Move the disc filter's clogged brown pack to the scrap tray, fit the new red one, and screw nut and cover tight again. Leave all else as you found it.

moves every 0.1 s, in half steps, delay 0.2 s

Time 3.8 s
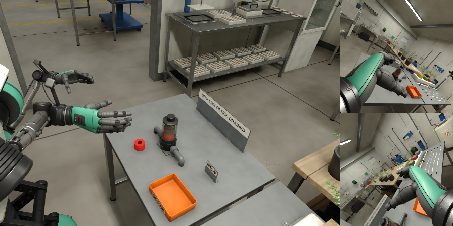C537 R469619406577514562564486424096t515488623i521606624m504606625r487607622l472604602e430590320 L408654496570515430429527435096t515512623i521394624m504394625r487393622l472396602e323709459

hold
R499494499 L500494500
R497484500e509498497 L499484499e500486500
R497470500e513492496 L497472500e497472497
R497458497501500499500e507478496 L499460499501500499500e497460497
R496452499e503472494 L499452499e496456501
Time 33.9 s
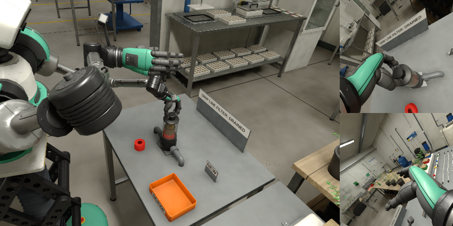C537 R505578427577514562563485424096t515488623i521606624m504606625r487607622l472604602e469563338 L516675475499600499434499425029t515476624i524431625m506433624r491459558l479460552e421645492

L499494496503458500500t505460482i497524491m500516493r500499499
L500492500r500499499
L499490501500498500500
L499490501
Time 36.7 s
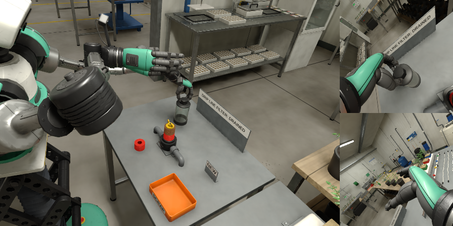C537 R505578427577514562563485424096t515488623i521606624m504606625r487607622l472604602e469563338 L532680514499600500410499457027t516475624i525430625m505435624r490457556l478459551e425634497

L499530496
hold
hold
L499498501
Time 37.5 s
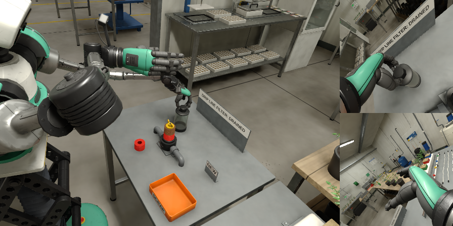C537 R505578427577514562563485424096t515488623i521606624m504606625r487607622l472604602e469563338 L532690515500600500409500458027t516475624i525430625m505435624r490457556l478459551e426636494

L500508500
L500498500
hold
hold
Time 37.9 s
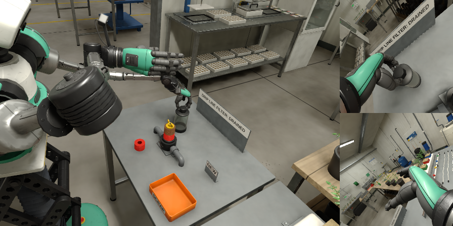C537 R505578427577514562563485424096t515488623i521606624m504606625r487607622l472604602e469563338 L532692515500600500409500458027t516475624i525430625m505435624r490457556l478459551e426636494

hold
Lt505461483i495526490m500513495
hold
Lt504466486i497523492m500511496
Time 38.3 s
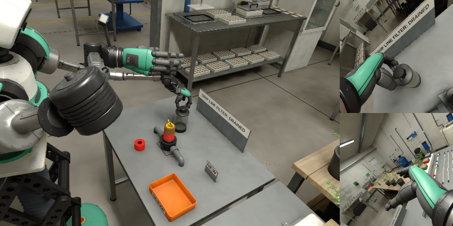C537 R505578427577514562563485424096t515488623i521606624m504606625r487607622l472604602e469563338 L532691515500600500409500458027t516475624i525430625m505435624r490457556l478459551e426636494

Lt501485496i500510498m501504498
Lt499500500i501500500m501499500
L500496500t499501500i501499500m500498500
L500494500t499501500i501499500m500498500
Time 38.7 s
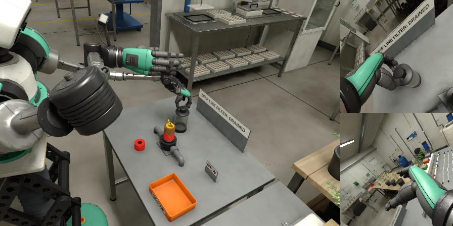C537 R505578427577514562563485424096t515488623i521606624m504606625r487607622l472604602e469563338 L532691515500600500409500458028t517475624i524429626m505435624r490457556l478459551e426636494

L500480500t500501500i501499500m500498500
L499462499t500504500i500496500m500496500r500500501
L493450487500502494500t500509500i500492500m500491501r500503503l501502503
L485446473503502489500t499503500i499498500m501496501r500502506l500502505
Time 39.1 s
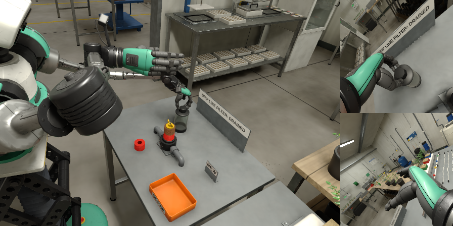C537 R505578427577514562563485424096t515488623i521606624m504606625r487607622l472604602e469563338 L532689515500600500409500458034t516478624i525427626m505432624r490457556l478459551e426636494

L474452453506502477500t499501500i499500500m501497501r500501504l500501504
L465460429509502466500i499503499r500500503l500500502
L455470407508504473500m500499500r500500502l500500502
L454478392501506496500i500501500r500500502
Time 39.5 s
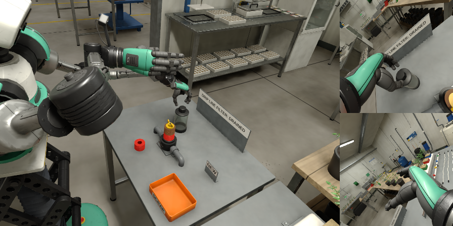C537 R505578427577514562563485424096t515488623i521606624m504606625r487607622l472604602e469563338 L529678507513599503409513460043t515482624i524423626m506426625r490459561l478460555e418641499

L460492392495506518500r500500502
L468504400492504532500r500500502l501500502
L477518422492504532500r500500502
L484530449495502521500r500500502
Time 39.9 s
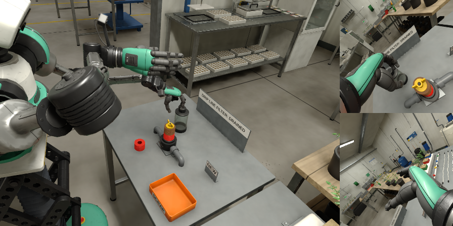C537 R505578427577514562563485424096t515488623i521606624m504606625r487607622l472604602e469563338 L519674485513599503408513463042t515482624i524425625m506425625r490460563l478461557e410649498

L491526476l500500501
L495512491r500500501
L499502499499502501500
hold
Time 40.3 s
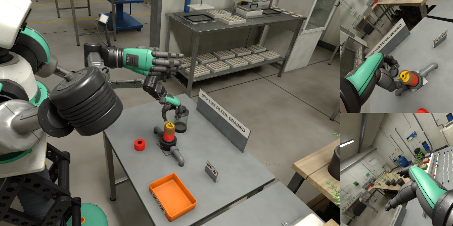C537 R505578427577514562563485424096t515488623i521606624m504606625r487607622l472604602e469563338 L516679475500600500407500464042t515482624i524425626m506425625r490460566l479461559e414650493

L501498499500500500500
hold
L500500500i500501500
L499510501t500499500m500501500
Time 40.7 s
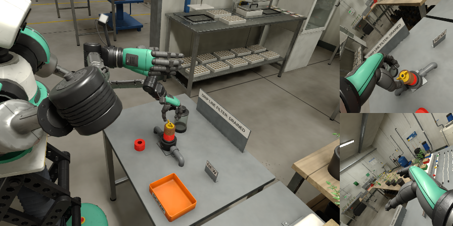C537 R505578427577514562563485424096t515488623i521606624m504606625r487607622l472604602e469563338 L516679475500600500407500464042t515482624i524425626m506425625r490460566l478461559e414650493

L499524501t501488498i500506499m500505499r500500499l501500499
L500534500t500497500i500503500m500502500r500500501l501500500
L500534500t500494500i500507500m500507500
L500524500t499493501i500511500m500510501r500500501l500500501e496502504
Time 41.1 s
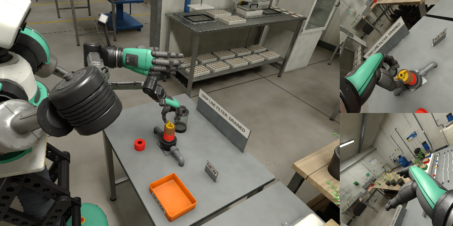C537 R505578427577514562563485424096t515488623i521606624m504606625r487607622l472604602e469563338 L516683475500600500407500464033t516476624i524428625m506428625r490460565l479461559e414650493

L500514500t499490500i500512500m500511500
L500506500500498500500t500491500i500505500m500505500
L500504500500496500500t500499500i500502500m500503500
L500504500500494500500t502484495i499507498m500507497r500500498l500500499
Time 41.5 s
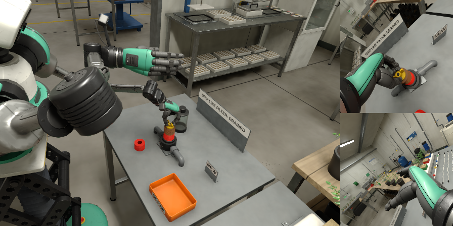C537 R505578427577514562563485424096t515488623i521606624m504606625r487607622l472604602e469563338 L516687475500600500407500464017t515471625i524440625m506438625r490460567l479461560e413651493

L501506501500492500500t504469486i498515494m499514493r500500497l500500497
L501504501500486500500t506461479i497519491m499517490l501500497
L501504501500476500500t506463480m499514492r500500497
L501504501500456500500t507462481i495519492m499516492r500500497l501499498
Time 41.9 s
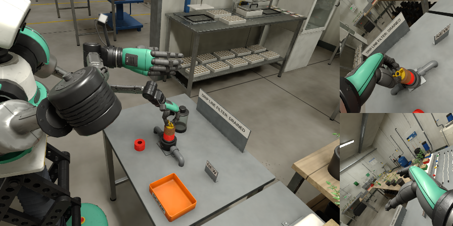C537 R505578427577514562563485424096t515488623i521606624m504606625r487607622l472604602e469563338 L516687475500600500409500459009t514467623i524442625m506443623r490460564l479461558e413651492

L503502500500436503500t508462481r500500497l500500498
L503502503500424503500r500500497l500500498
L501504504500422503500t507463481i497520491r500500497l500500498
L500504503500420503500t506465482i498519491m503513493l500499498
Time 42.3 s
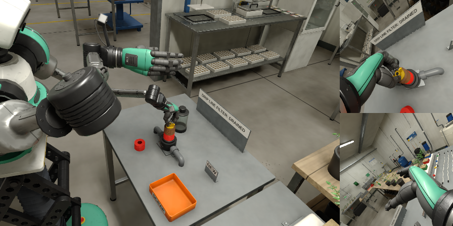C537 R505578427577514562563485424096t515488623i521606624m504606625r487607622l472604602e469563338 L516687475500600500429500429007t514466623i522442625m502444623r490460561l479460555e417652486

L500504503500420503500t505467485i499518492m503511494r500500498
L500504500501442501500t502483494i500509497m501506497r500500499
L500500500501478501500t498500500i501501500m498501500r500500501l500501501
L501498501t498501500i499499500m498500500
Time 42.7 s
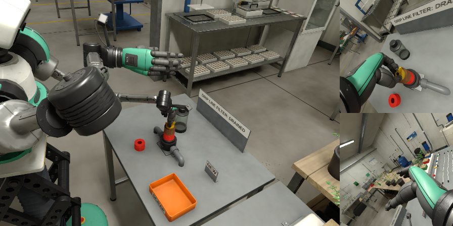C537 R505578427577514562563485424096t515488623i521606624m504606625r487607622l472604602e469563338 L516687475500600500478500402008t517466624i523442625m505444624r490460558l479459553e426648473

Lt499501500i499498500m499499500
Lt500501499i499498500m499498499
Lt500502499i499496500m499496499
Lt500508500i500489500m500489501r500500502l500500502
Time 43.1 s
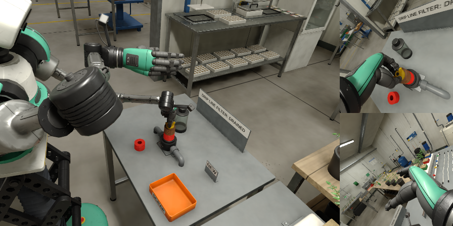C537 R505578427577514562563485424096t515488623i521606624m504606625r487607622l472604602e469563338 L516687475500600500482500402012t515469624i522441625m502444624r490460560l478461554e428647470

Lt500513501i501482500m501483502r500501503l501501502
Li501487500m503485502r500500502l501501503
L508498503500498500500i501494500r500500502e510486504
L518496507500496500500m503497500r500500502l500500502e520474503
